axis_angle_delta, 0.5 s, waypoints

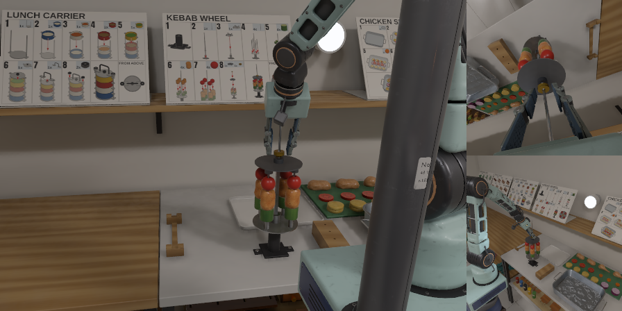R 487 80 311, 47 -9 -88, 19 98 0, 39. Base. Camera -401 375 603, 93 -18 -32, -19 -98 1

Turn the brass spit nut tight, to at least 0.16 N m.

position: 0.1 -0.2 0.0; rotation: 0.00 0.01 1.00 33.7
base: 0.0 0.0 0.0
